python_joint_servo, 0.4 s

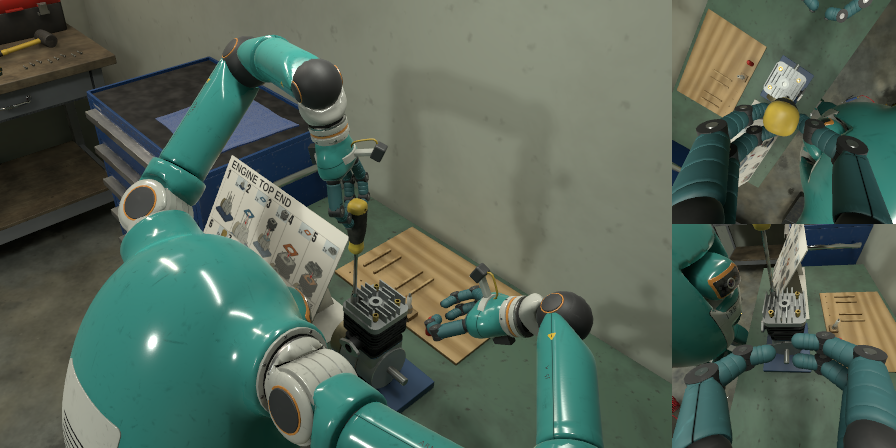R joints 3 98 26 122 -28 68 -156, 319 -217 287, -7 83 -56, 100 7 -1, 16, tips 0 -17 129, 12 16 130, -12 16 131. L joints 141 44 -60 109 -57 93 -45, 278 -44 417, 16 -17 -97, -87 -49 -6, 19, tips 0 19 145, 12 -23 147, -12 -12 144. Torso joints 445. Base. Camera -285 -659 1017, 52 61 -60, 76 -65 0
right.servo_j([0.048, 1.702, 0.446, 2.129, -0.493, 1.187, -2.719])
right.gripper.move(0.016)
right.move_thumb(0.000, -0.017, 0.129)
right.move_index(0.012, 0.016, 0.130)
right.move_middle(-0.012, 0.016, 0.131)
left.servo_j([2.463, 0.768, -1.042, 1.907, -0.997, 1.631, -0.790])
left.gripper.move(0.019)
left.move_thumb(0.000, 0.019, 0.145)
left.move_index(0.012, -0.023, 0.147)
left.move_middle(-0.012, -0.012, 0.144)
torso.move(0.445)
base.move(0.000, 0.000, 0.000)

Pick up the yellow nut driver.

right.move_thumb(0.000, -0.018, 0.129)
right.move_middle(-0.012, 0.016, 0.130)
left.servo_j([2.464, 0.767, -1.043, 1.906, -0.999, 1.632, -0.790])
left.gripper.move(0.023)
left.move_thumb(0.000, 0.022, 0.146)
left.move_index(0.012, -0.025, 0.147)
left.move_middle(-0.012, -0.014, 0.144)
